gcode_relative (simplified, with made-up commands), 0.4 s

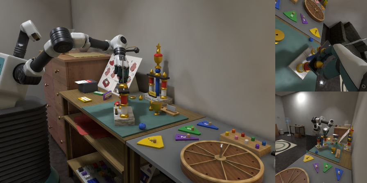R 431 -590 917, -15 6 -99, -43 -90 1, 13, tips 9 32 123, 24 60 125, 8 59 125, -10 43 56, -22 42 51. Base. Camera -404 -1550 1210, 68 68 -27, 71 -70 0

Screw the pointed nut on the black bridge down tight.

G91 G1 X-0.3 Y-0.3 Z-0.1 A0.0 B0.0 C0.0 S20.1
M100 (thumb) -17.4 -40.9 18.4
M100 (index) 2.3 20.6 6.7
M100 (middle) 4.5 24.5 11.0
